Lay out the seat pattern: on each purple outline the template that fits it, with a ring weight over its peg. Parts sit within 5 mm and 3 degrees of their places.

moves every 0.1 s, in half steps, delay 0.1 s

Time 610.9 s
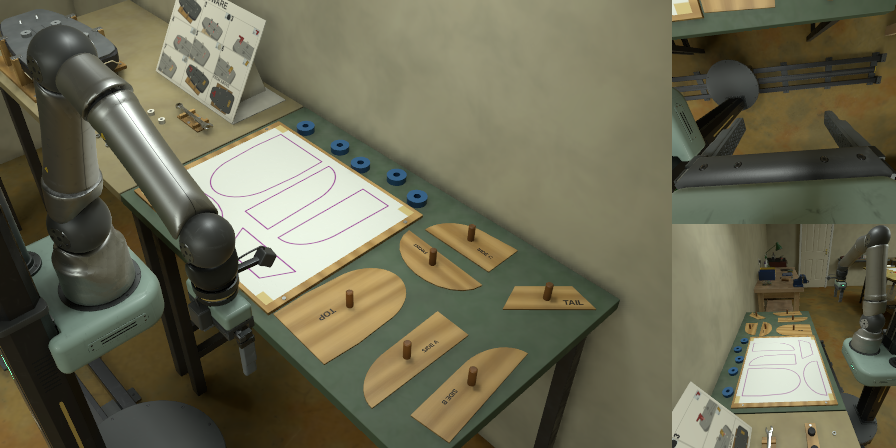C541 R452728434500600500565500424110e395629492

hold
R509504505
R527510512500498500491
R551520522500494500500
R574530533500488500482
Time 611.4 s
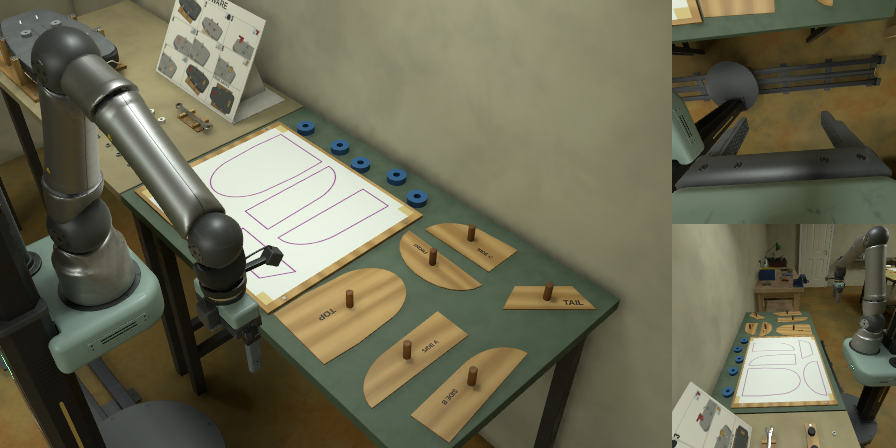C541 R458731437500600500567500425101e399630492

R593538542500480500500
R606542546500470500481
R612544551500466500500
R614546551500464498500
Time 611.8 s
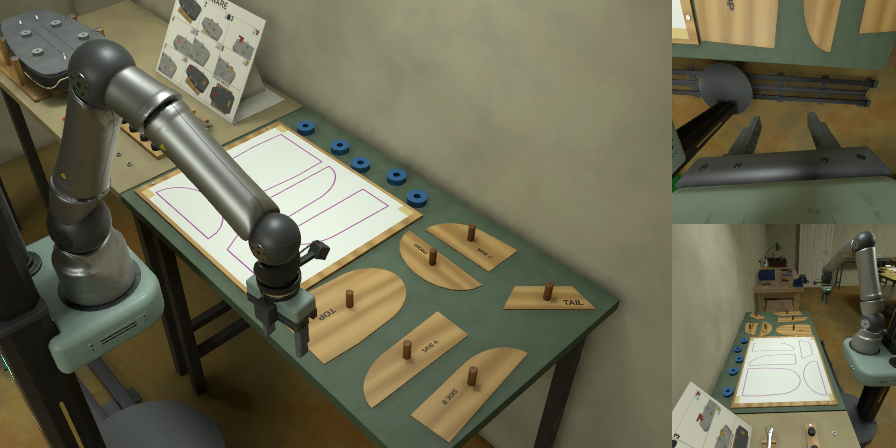C541 R480740447499600500580501440064e414636490

R612546551500464498500
R612544551500464498500
R614546551500464500500
R612548549500464500500
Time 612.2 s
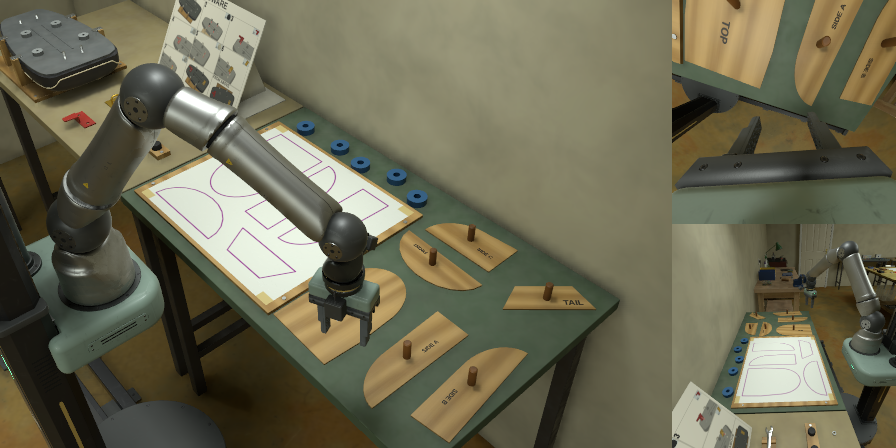C541 R505750459499600500594501465064e432648489

R604552546500468498500
R593556542498476498500
R572556531498486498500
R547548521500494498500
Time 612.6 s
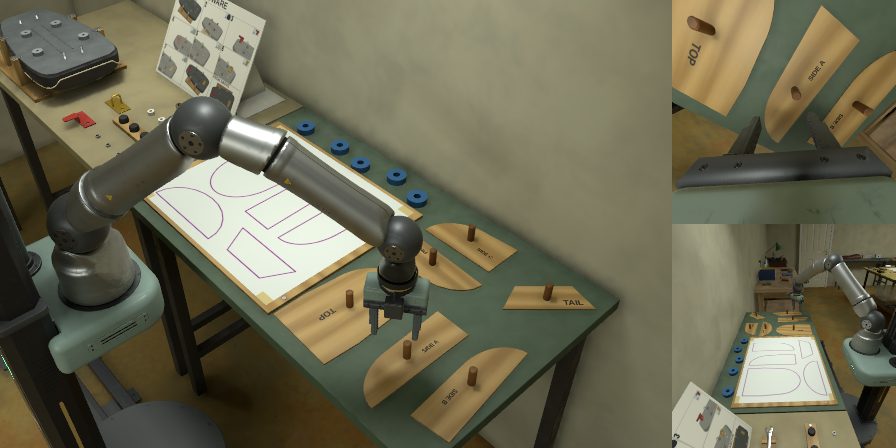C541 R525762468499600500599501483064e447663490

R523530507
R510512503
R502502500
hold
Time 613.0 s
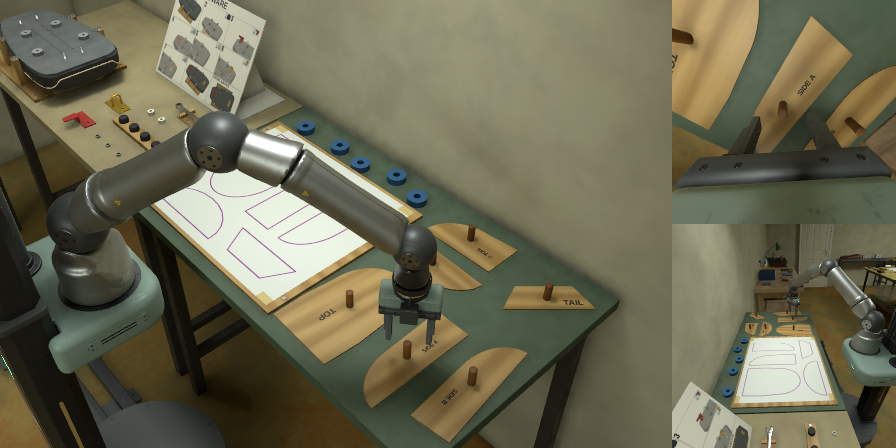C541 R528766470500600500599500483064e450666490

hold
hold
R500532502
R499562504
R499560504
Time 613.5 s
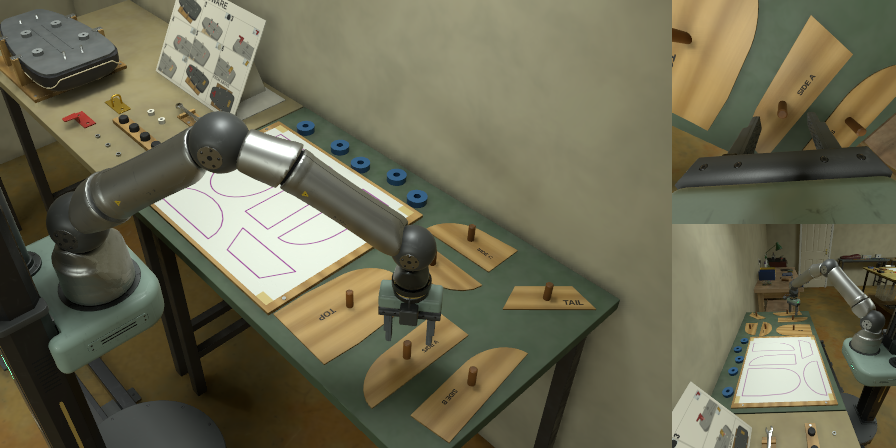C541 R528771470500600500599500483064e452669489

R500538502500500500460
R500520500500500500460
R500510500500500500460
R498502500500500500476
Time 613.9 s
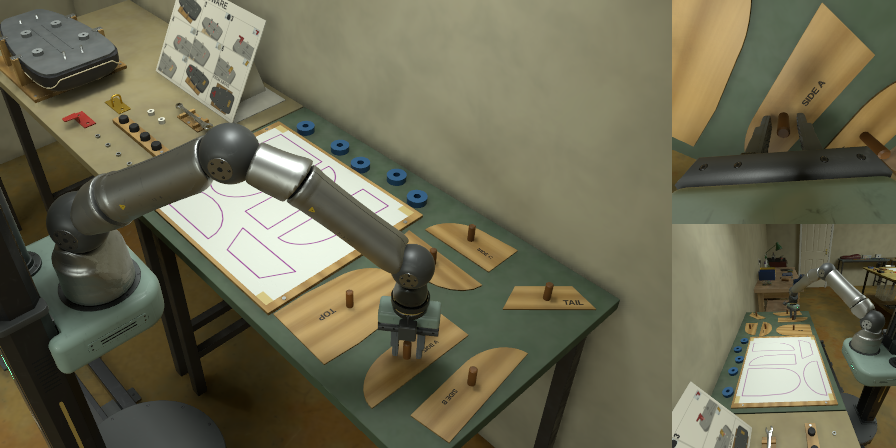C541 R528778470500600500599500483015e453672489

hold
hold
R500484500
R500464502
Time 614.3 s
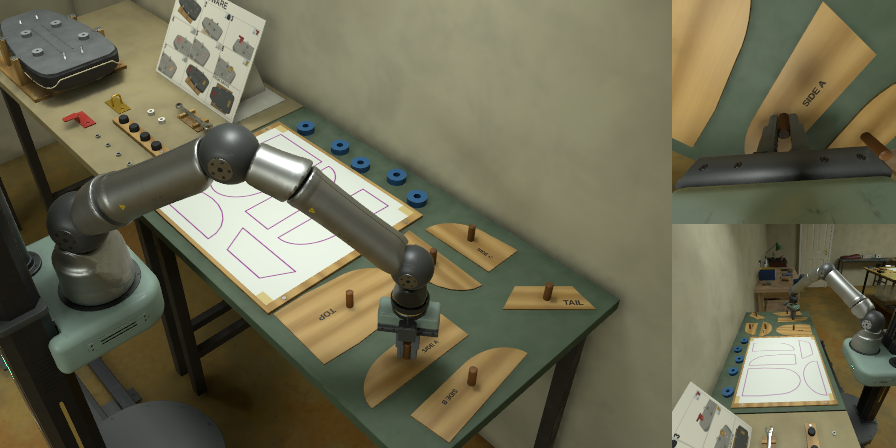C541 R528777470500600500599500483015e453671489

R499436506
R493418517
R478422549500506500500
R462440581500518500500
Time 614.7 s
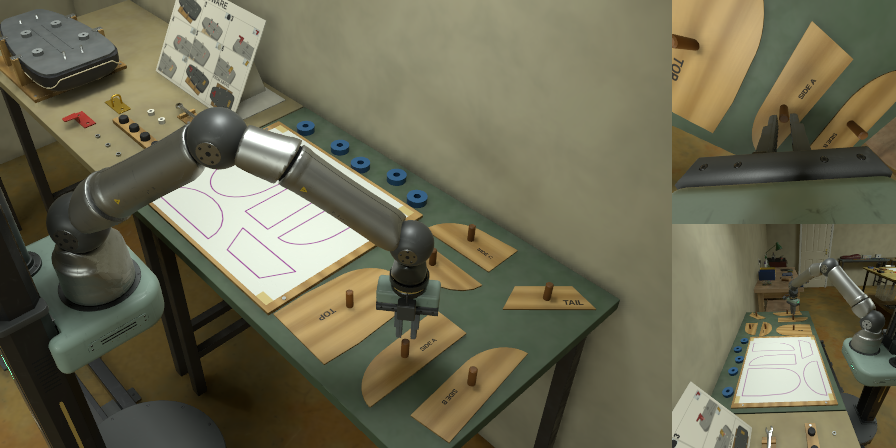C541 R526762475500600500598500481000e447661493

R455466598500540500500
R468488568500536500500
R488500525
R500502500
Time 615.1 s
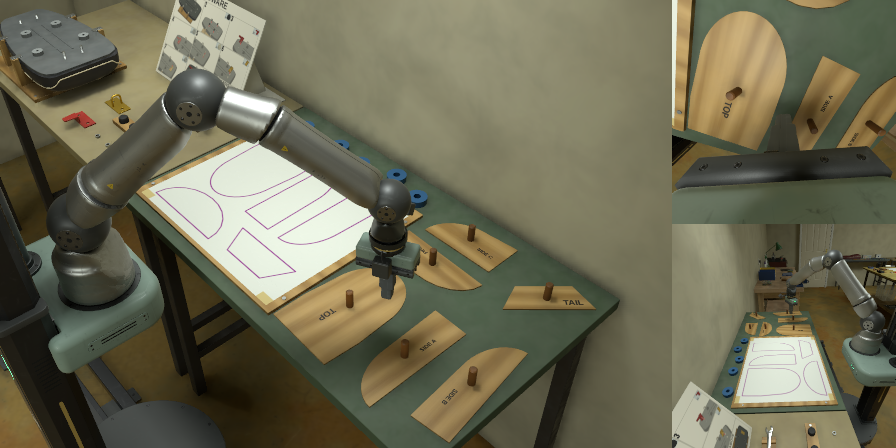C541 R519757489501600500592499462000e441654502

hold
R500500500500500500540
R504500488500498500540
R512500472500492500540
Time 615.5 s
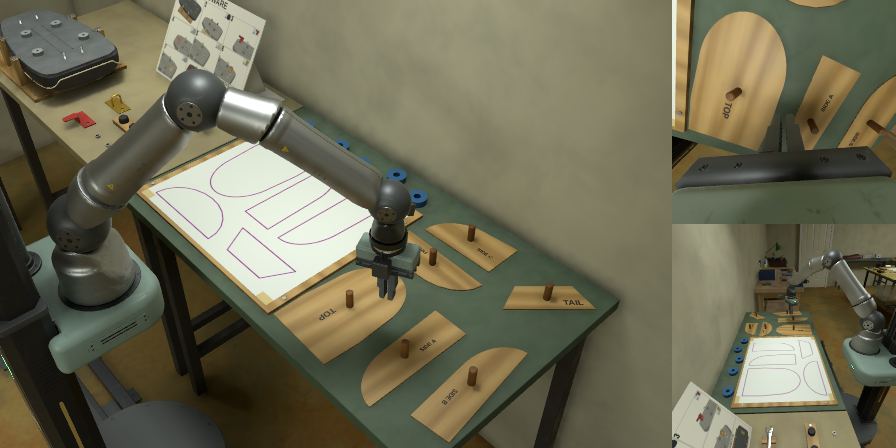C541 R519757488500600500593499462037e441654501

R522502451500482500527
R530502432500472500500
R531518430500472502500
R525544443500480500500
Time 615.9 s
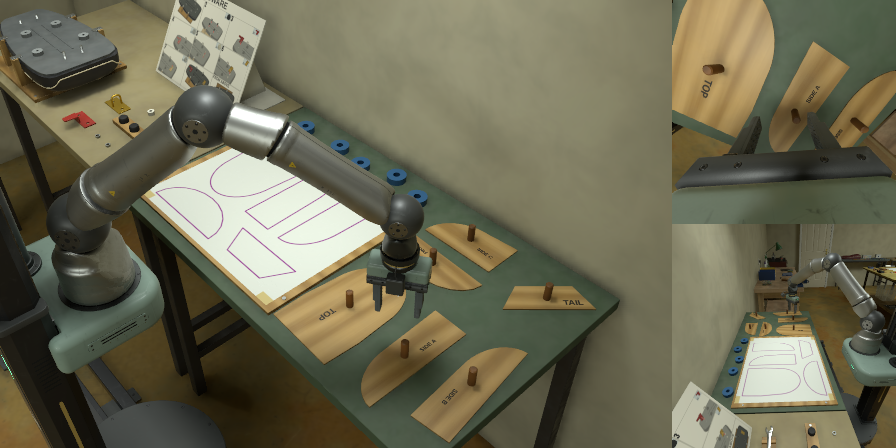C541 R525759475500600500598500479064e446660493

R515568466500490500500
R506580485
R502572498
R500550502500500498460
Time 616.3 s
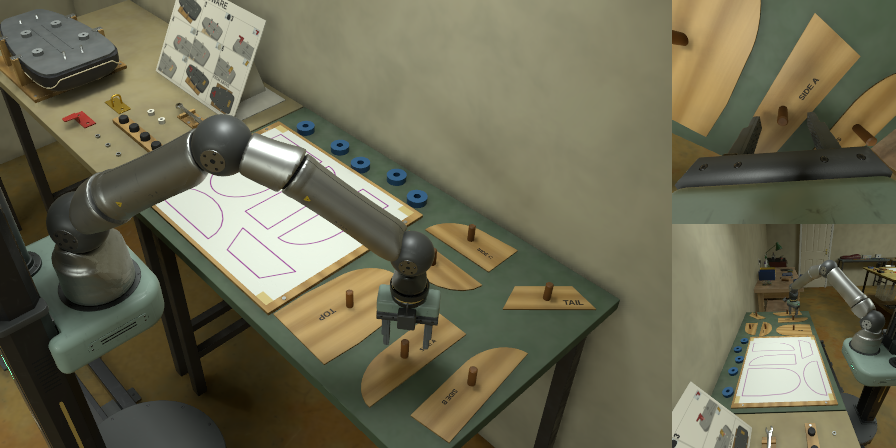C541 R527774471499600500599501484064e452669489

R498528502500500498460
R500512500500500500460
R500504500500500500466
hold
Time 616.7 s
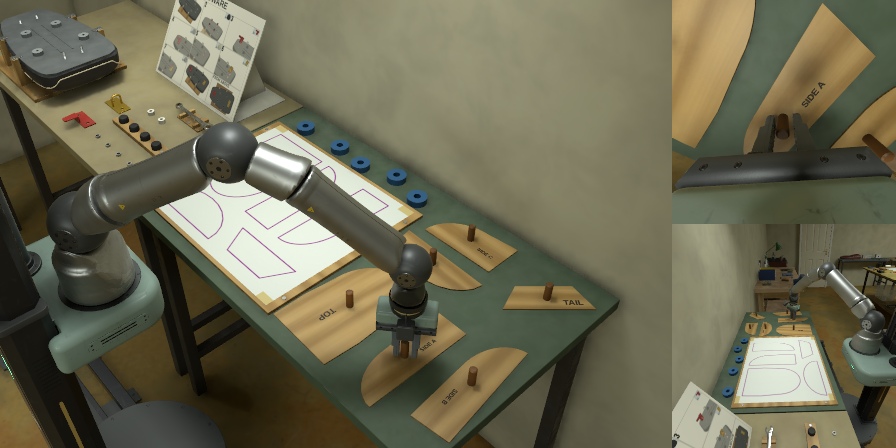C541 R527778471500600500599500484015e453671489

hold
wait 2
R500482500
R500462500
R500434500
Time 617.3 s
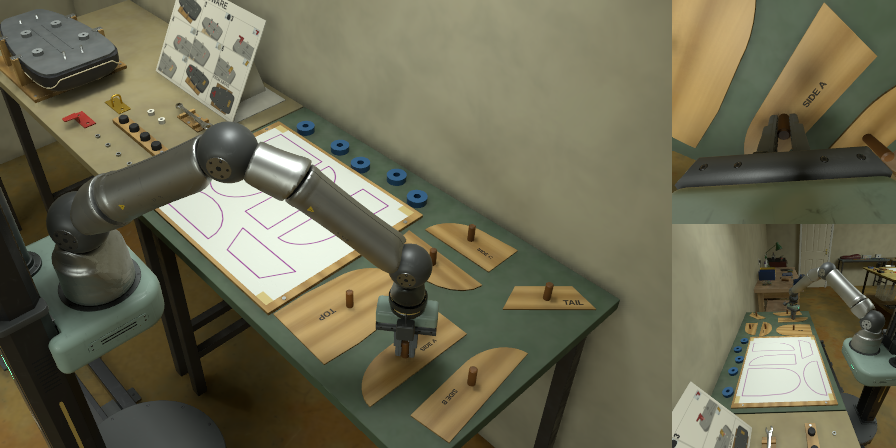C541 R527776471500600500599500484015e452669489

R497418506
R482422538500508500500
R467440574500520500500
R459466599500540502500
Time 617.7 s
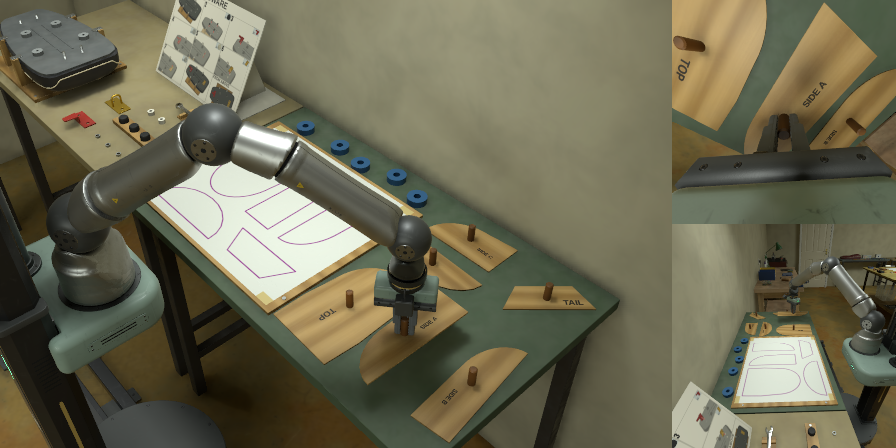C541 R524760476501600500598499479015e444658495

R454490604500560502500
R454500602500574500500
R455500598500582500500
R456500594502584500500
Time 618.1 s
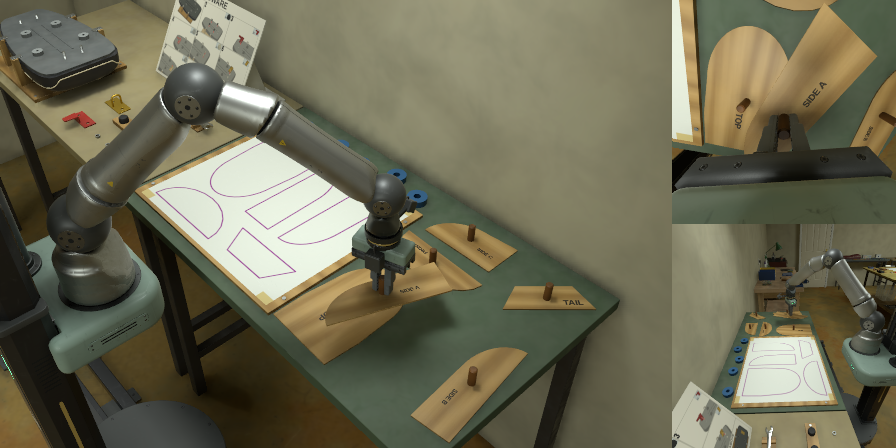C541 R514757499501600500577499436015e437650510

R458500595502586502500
R458498595500586502500
R459500597500584500500
R458500595500584500500
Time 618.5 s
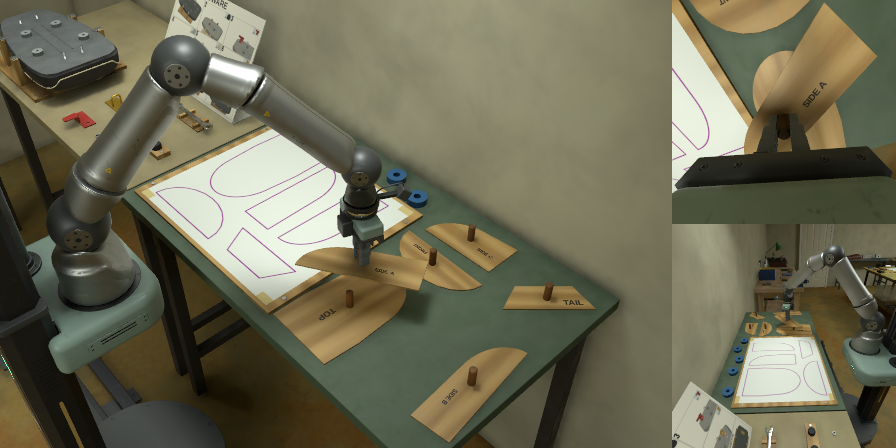C541 R505757520500600500523500403015e430646524

R458500593500586500500
R458500595500586500500
R458500595500584500500e462498565
R458500595502584500500e460502565
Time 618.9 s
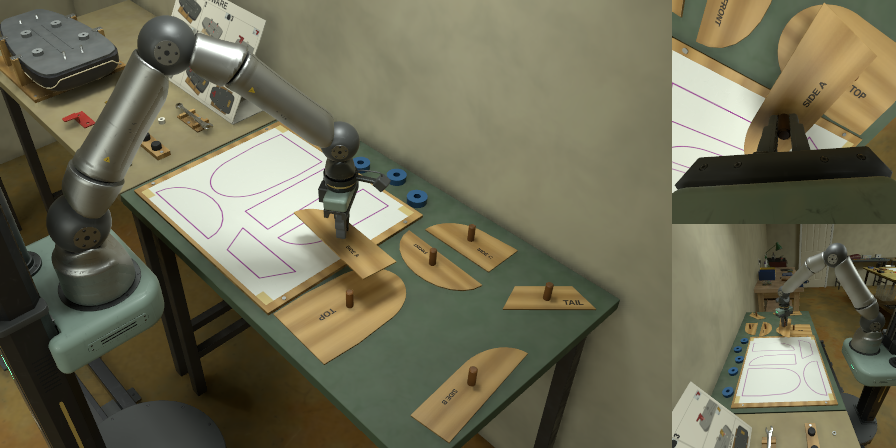C541 R495757541500600500460500409015e421645538

R458500595502586500500e459504561
R458498593500586500500e459506559
R458500595500584500500
R457500599500584500500
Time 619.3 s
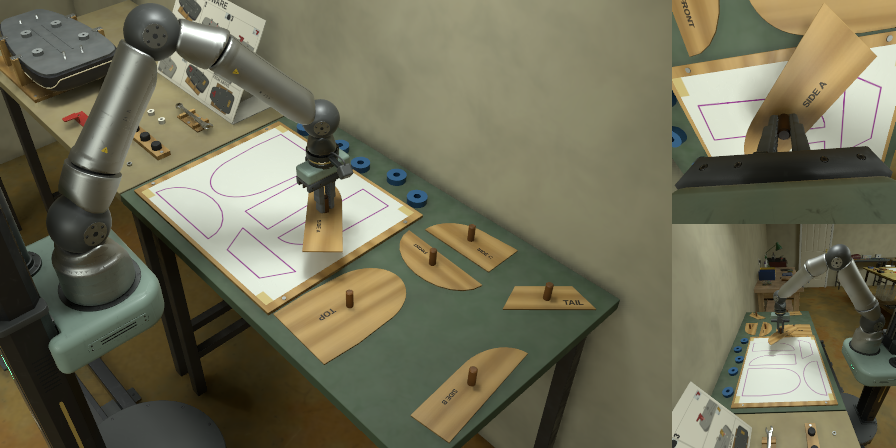C541 R486757561500600500413500451015e412646551

R454500602500582500500
R454504606500568500500
R452514604500550500500
R463540584500530500500
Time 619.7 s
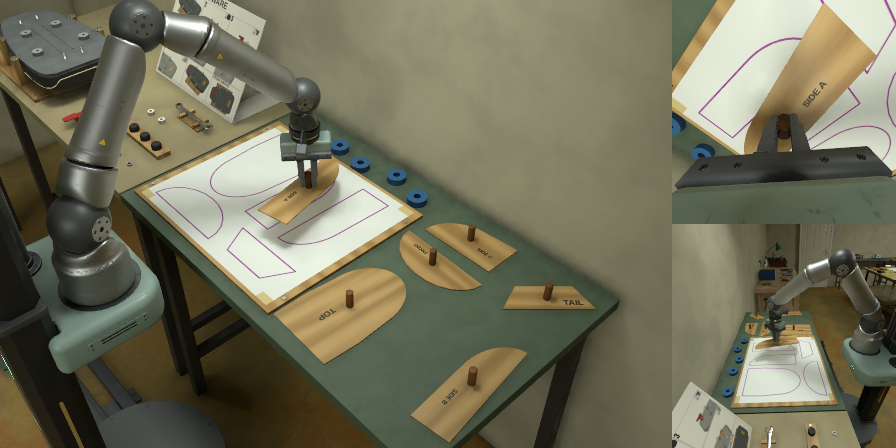C541 R475758584500600500400500505015e402650564

R474562555502512500500
R488562527502504500500
R497546508
R500524500
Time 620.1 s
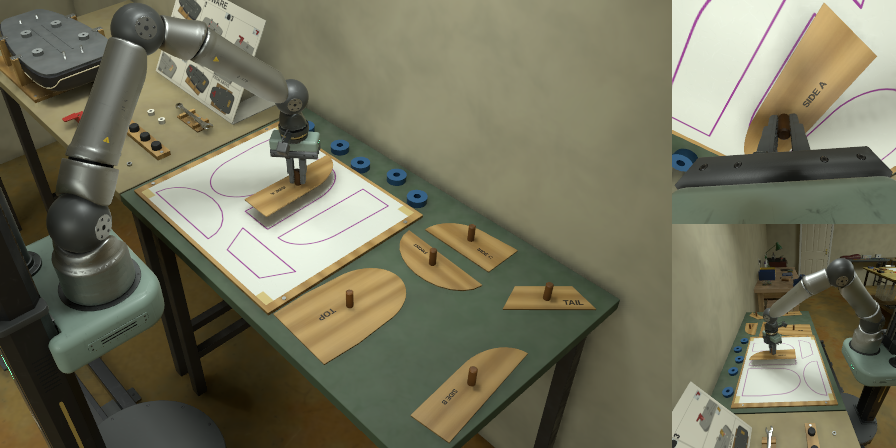C541 R470770595500600500401500514015e403657570

R500508500
R500500500
hold
hold
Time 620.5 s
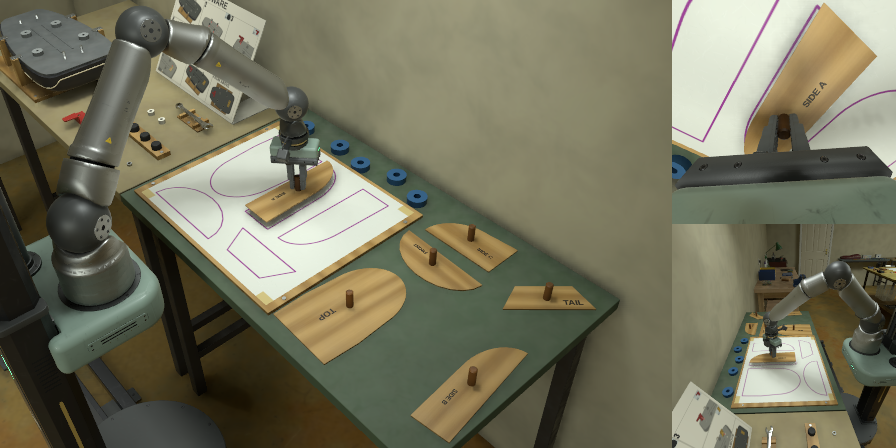C541 R470772595500600500401500514015e403657571

hold
R502512500
R502524500
R502522500
R500512498
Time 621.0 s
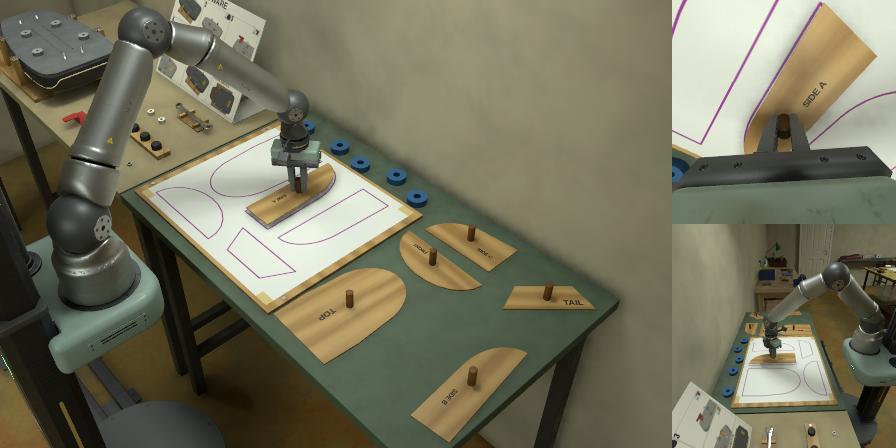C541 R471775595500600500401500514015e405659572

hold
hold
hold
R502500500500500500529
hold
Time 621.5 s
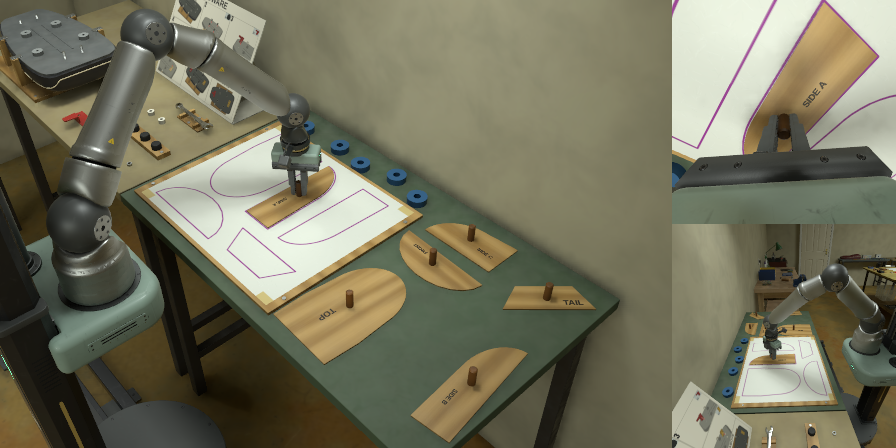C541 R471776594500600500401500514015e405659572

R500500500
hold
R500490500
R500472500
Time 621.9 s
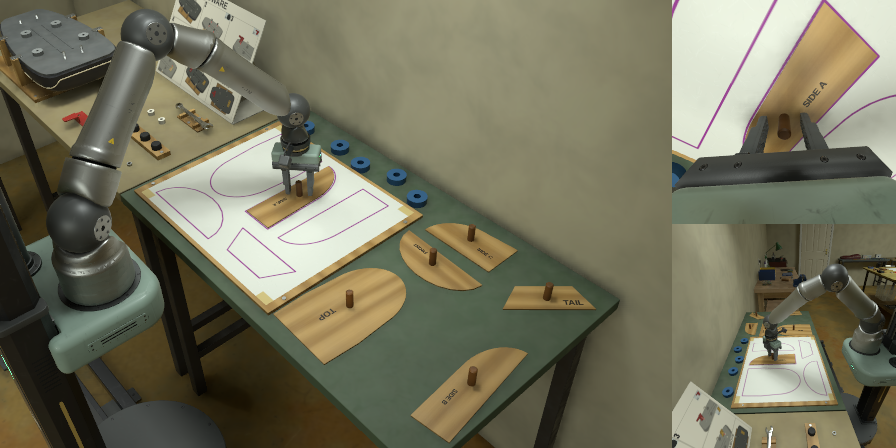C541 R471776594500600500401500514044e405659572

R503448494
R507426483
R521426455500500500506
R537450415
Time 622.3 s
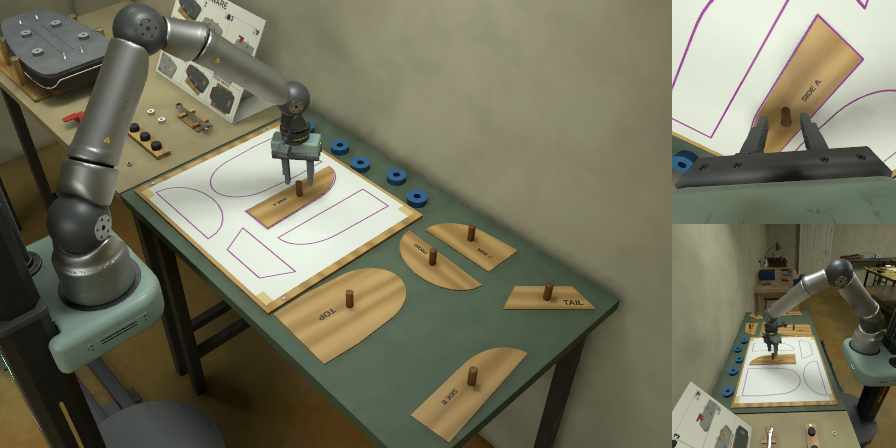C541 R472763592500600500401500514044e402652565

R549476388500502500509
R552492380
R552500380500500500507
R552502382
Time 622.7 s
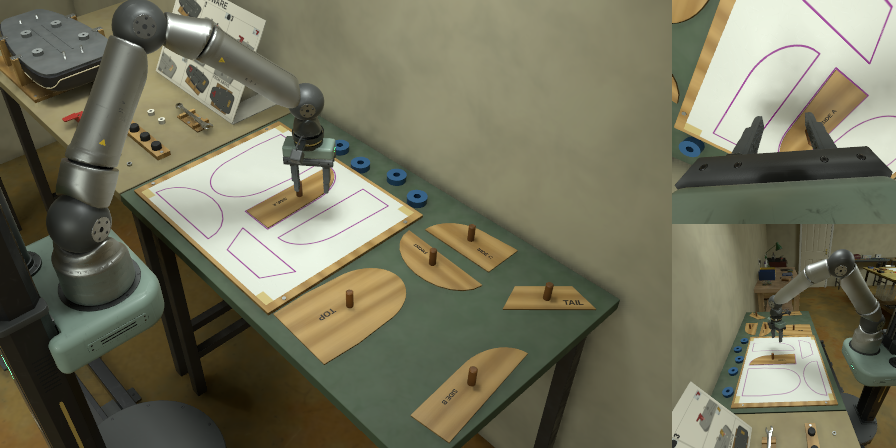C541 R483758568500600500401500515064e410648556

R552500382500502500500
R552500380
R554500381
R554500381
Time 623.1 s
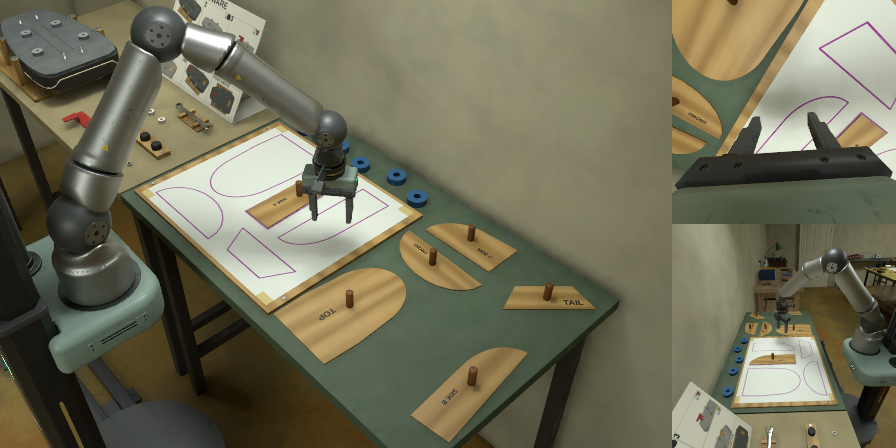C541 R495758541500600501401500516064e422649546

R550504384
R546508392498502500500
R539514413
R527522441
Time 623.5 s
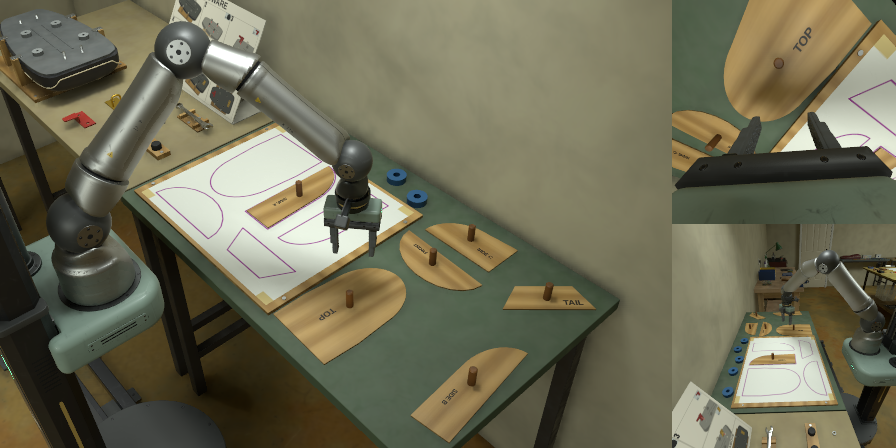C541 R506759517500600500401500517064e433653537

R513520468
R506510489
hold
hold
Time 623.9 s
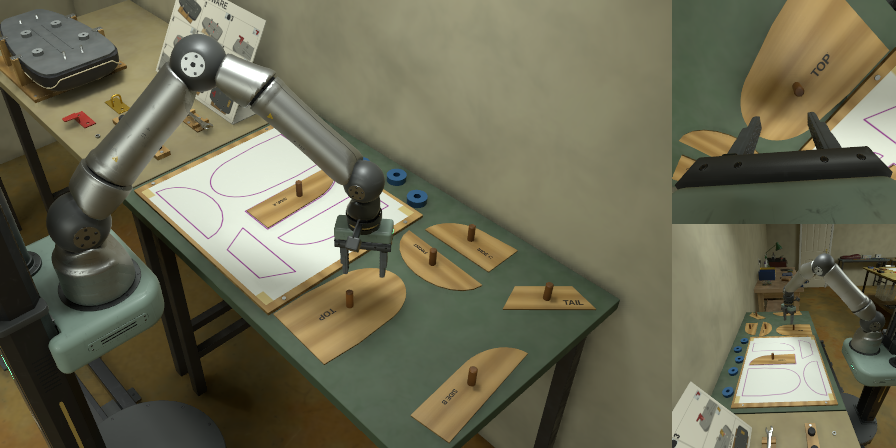C541 R508763511500600500401500516064e436655536

hold
B500497500
B500489500
B500478500
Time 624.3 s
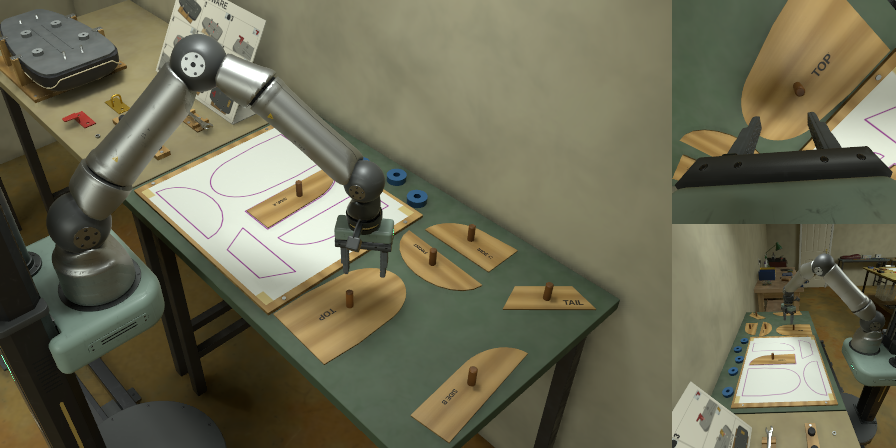C541 R509763510500600500401500517064e437655534

B501466500
B501455500
B500447500
B500442500
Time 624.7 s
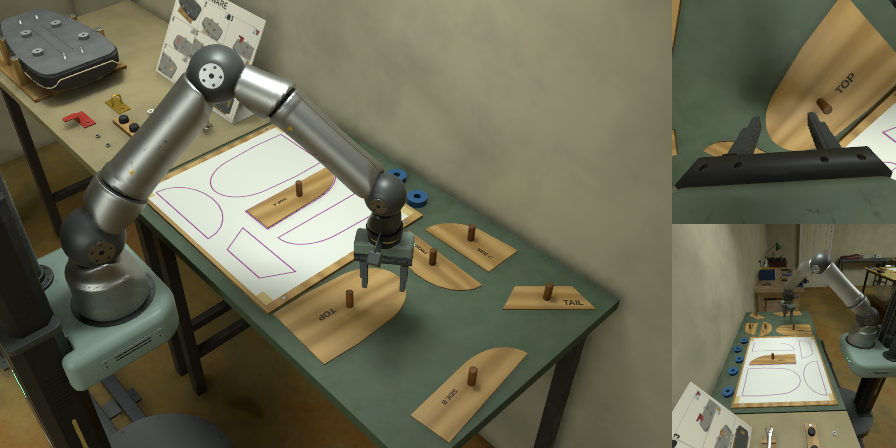C541 R522763496500600500401500517064e449655521

B501438500
B501435500
B500436500
B501439500
